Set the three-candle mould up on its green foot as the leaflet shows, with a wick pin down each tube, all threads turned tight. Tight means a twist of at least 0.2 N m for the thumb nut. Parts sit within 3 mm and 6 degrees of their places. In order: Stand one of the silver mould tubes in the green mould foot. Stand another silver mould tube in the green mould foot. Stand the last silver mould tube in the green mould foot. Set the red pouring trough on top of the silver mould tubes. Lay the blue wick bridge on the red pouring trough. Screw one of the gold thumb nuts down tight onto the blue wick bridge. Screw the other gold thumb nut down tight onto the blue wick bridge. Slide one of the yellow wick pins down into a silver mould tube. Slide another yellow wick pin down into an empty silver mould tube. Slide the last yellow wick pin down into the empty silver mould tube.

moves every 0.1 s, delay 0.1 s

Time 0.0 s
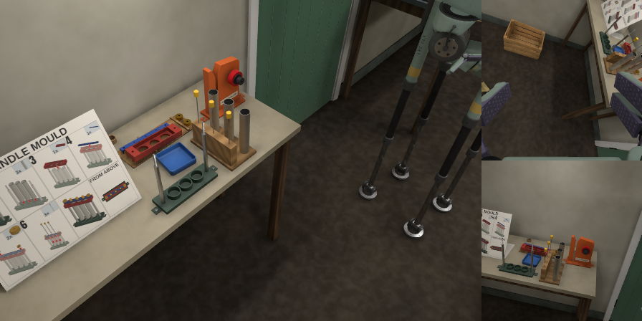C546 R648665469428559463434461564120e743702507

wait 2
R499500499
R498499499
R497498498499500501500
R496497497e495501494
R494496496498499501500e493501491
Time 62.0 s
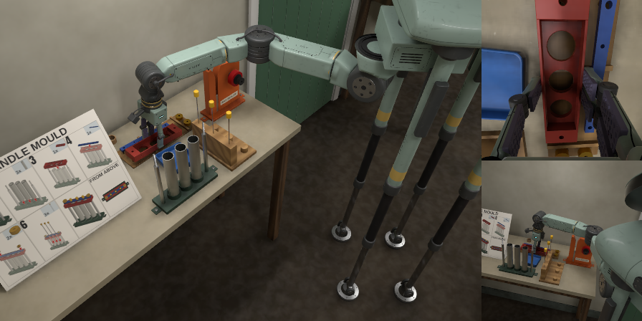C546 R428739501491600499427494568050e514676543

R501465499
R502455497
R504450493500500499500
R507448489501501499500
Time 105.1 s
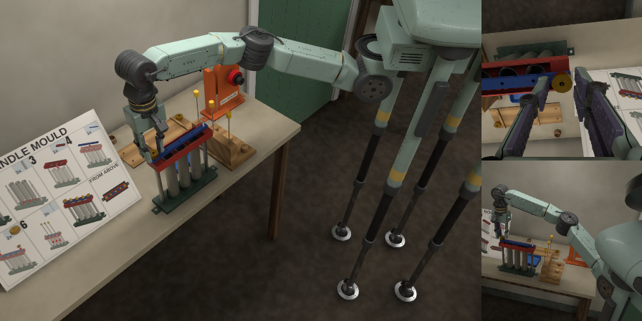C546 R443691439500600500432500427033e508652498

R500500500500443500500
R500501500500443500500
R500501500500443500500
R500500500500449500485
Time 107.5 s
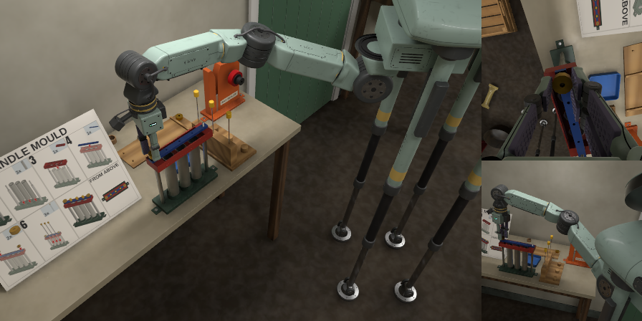C546 R443691439500600500455500589025e509650498

R499500502500556500500
R500500502500555500500
R500500502500556500500
R500500502500557500500
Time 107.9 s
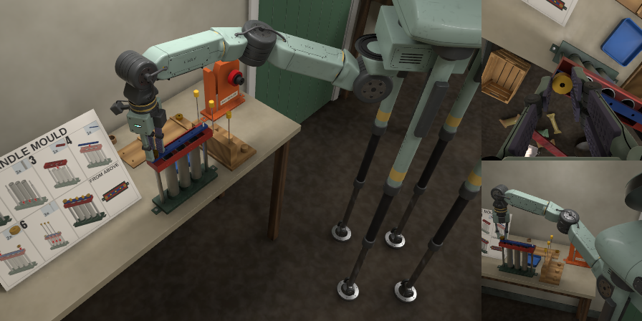C546 R443691439500600500536501593025e509648498

R500500501500557499500
R500500501500557499500
R500500501500557500500
R500500501501555500500
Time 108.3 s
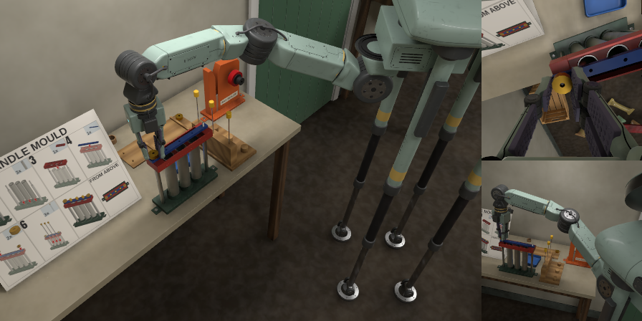C546 R443691439500600499593500536025e510647498

R500500501501556499500
R500500501500552500500
R500500501500533500500
R500500501500513500500
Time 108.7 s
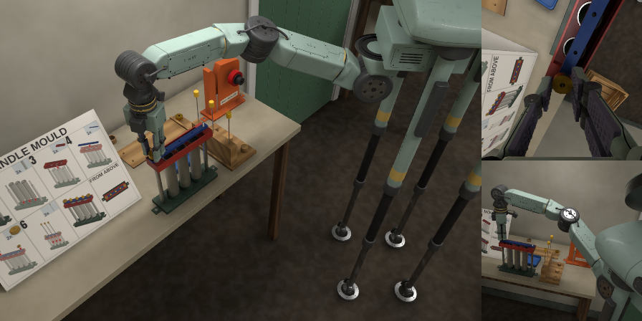C546 R443691439500600500591500458025e511645497

hold
hold
R500500500500497500510
R500500500500491500507
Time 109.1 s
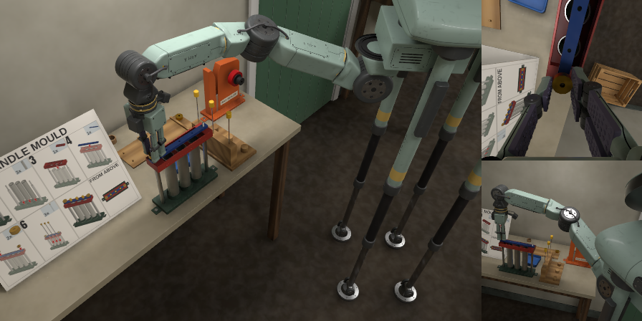C546 R443691439500600500586500448025e511645497

R500500500500473500500
R500500500500454500500
R500500500500445500500
R500500500500444500500
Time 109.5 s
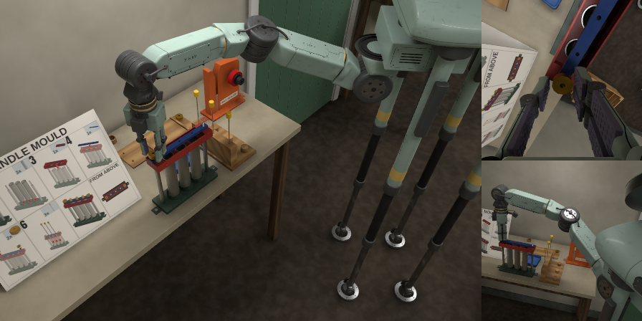C546 R443691439500600500599500483032e510646498

R500500500500445500500
R500500500500444500500
R500500500500444500500
R500500500500444501500
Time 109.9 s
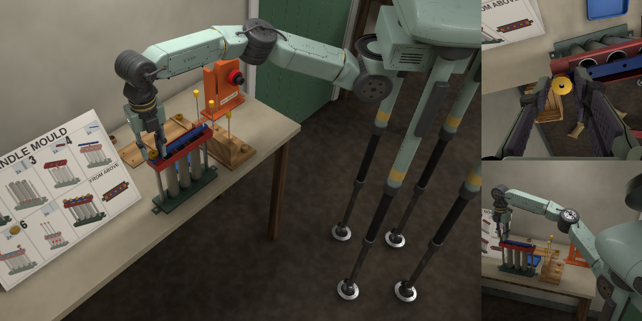C546 R443691439500600500579500561032e510647498

R500500499500443501500
R500500500500444500500
R500500500500444500500
R500500500500444500500
